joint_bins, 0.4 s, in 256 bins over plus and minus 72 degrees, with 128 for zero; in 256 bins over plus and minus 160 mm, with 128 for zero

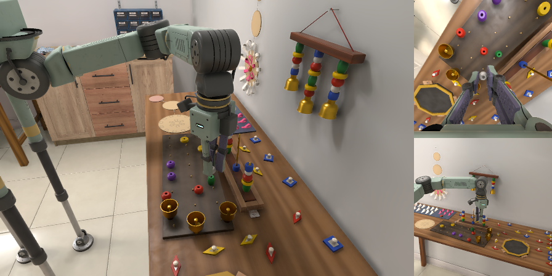R joints -10 102 84 90 79 96 147, 667 -323 120, 0 0 -100, 75 66 0, 16. Torso joints 525. Base. Camera 564 -737 468, 18 82 -54, 98 -21 1

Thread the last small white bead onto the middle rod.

124 132 126 121 124 131 111 29 128 128 128 128
